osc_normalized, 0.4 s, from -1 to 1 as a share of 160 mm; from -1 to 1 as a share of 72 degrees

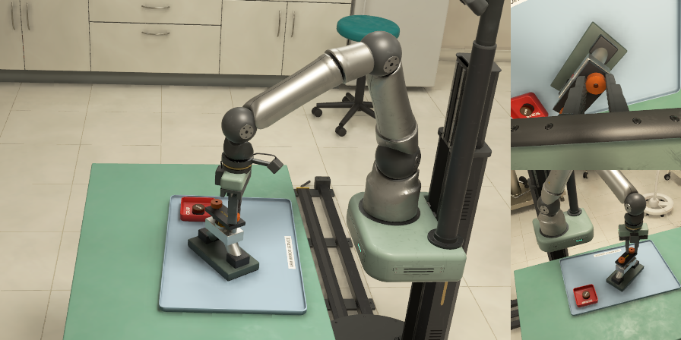R 487 264 143, 0 0 -100, 30 96 0, 25. Camera 662 1833 1106, -12 -87 -47, -99 10 6

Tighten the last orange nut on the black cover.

[0.001, -0.001, -0.002, 0.000, 0.001, -0.642, 1.00]
